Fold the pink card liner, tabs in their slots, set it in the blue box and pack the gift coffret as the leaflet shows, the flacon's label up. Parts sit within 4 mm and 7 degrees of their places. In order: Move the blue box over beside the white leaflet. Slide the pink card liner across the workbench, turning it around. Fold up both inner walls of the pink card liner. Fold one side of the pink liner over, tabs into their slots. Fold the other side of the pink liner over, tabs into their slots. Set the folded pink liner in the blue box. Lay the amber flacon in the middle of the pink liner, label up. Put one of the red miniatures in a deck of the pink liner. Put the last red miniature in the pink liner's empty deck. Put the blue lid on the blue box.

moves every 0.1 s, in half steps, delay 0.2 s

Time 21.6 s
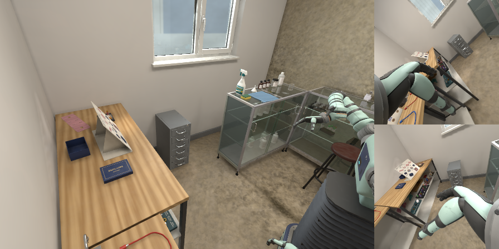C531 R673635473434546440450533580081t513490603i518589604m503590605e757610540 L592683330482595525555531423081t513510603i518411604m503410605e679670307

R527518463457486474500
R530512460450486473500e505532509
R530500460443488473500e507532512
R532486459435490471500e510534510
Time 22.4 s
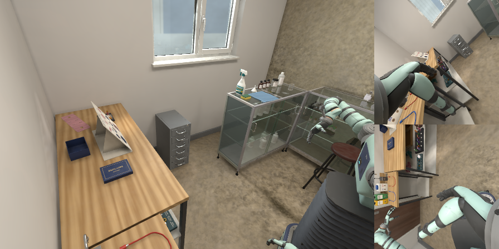C531 R685635456458502409468593517081t513490603i518589604m503590605e761624544 L592683330482595525555531423081t513510603i518411604m503410605e679670307

R498422517407510471500e521550509
R486418543404516470500e526550508
R477426569403522468500e525554504
R468440592404528465500e530552504
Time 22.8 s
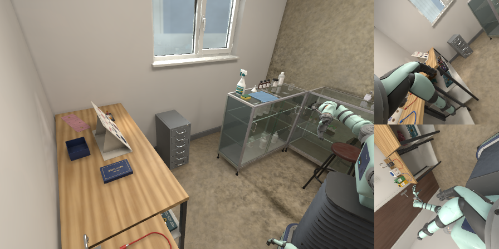C531 R685617457448454428488588453081t513490603i518589604m503590605e766633546 L592683330482595525555531423081t513510603i518411604m503410605e679670307

R461458613404534461500e531548501
R459482630406536457500e535548501
R464510638410538455500e535546496
R471540639414538450500e536544495
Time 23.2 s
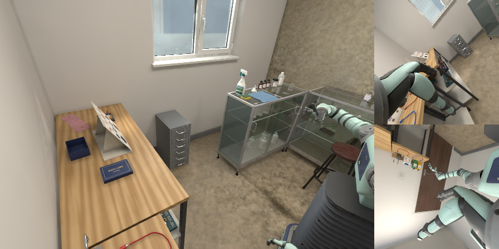C531 R675606481421441485490537408081t513490603i518589604m503590605e774643546 L592683330482595525555531423081t513510603i518411604m503410605e679670307

R481568631416536447500e535542493
R493590620421534444500e537538492
R509602601428530442500e536534491
R524610581431526440500e538530490
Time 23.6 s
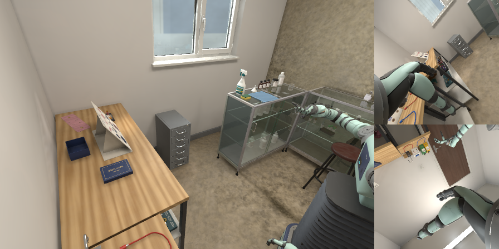C531 R669619512408484536467482407081t513490603i518589604m503590605e782651545 L592683330482595525555531423081t513510603i518411604m503410605e679670307

R535612561434520441500e535526489
R545606539439516445500e535522489
R552598518444510447500e531518489
R558586504448504449500e531514489
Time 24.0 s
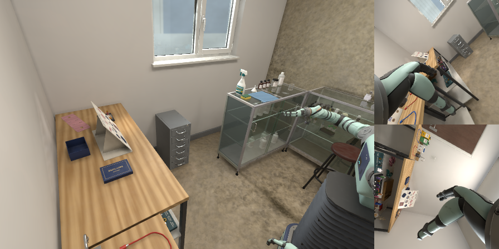C531 R675646529422545544439461431081t513490603i518589604m503590605e791657542 L592683330482595525555531423081t513510603i518411604m503410605e679670307

R560572491452502456500e531512489
R560558484456498460500e526510489
R556546481461496465500e523506491
R553534479467494471500e523504491
